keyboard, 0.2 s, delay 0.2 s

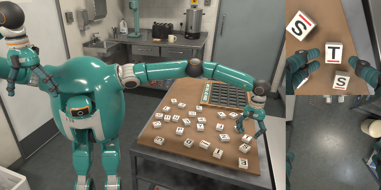R -364 292 590, 0 100 0, 100 0 -2, 126, tips 0 -75 146, 12 74 147, -12 74 147. L 487 619 766, -1 100 -1, 68 0 -73, 47, tips 0 34 145, 12 -30 146, -12 -30 146. Base. Camera 679, -1 47 88, 100 2 0

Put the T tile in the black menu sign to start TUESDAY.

-
